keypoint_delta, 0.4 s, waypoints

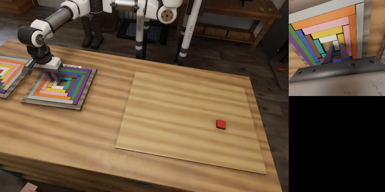R -376 599 539, 0 100 1, -99 0 12, 21. Base. Camera 641, 5 79 61, 100 -6 0

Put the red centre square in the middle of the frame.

R558466485528499496473499504
